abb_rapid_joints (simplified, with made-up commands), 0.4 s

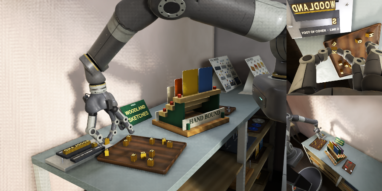R joints -36 69 -58 87 39 73 66, 669 -19 963, -4 -6 -100, -53 -85 7, 14, tips 0 -20 176, 30 101 174, 0 18 178, -30 99 175. Torso joints 901. Base. Camera 293 763 1297, 27 -94 -21, -96 -26 -5
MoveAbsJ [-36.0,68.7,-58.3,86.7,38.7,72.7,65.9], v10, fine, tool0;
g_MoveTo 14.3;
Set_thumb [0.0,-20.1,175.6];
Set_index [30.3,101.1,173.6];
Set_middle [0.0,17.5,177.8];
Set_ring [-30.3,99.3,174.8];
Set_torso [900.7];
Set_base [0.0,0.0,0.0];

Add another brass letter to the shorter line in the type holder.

MoveAbsJ [-30.4,65.0,-49.4,82.2,31.1,62.7,31.9], v100, fine, tool0;
g_MoveTo 0.0;
Set_thumb [0.0,-11.1,172.6];
Set_index [30.3,95.7,176.2];
Set_middle [0.0,3.3,172.6];
Set_ring [-30.3,97.0,175.4];
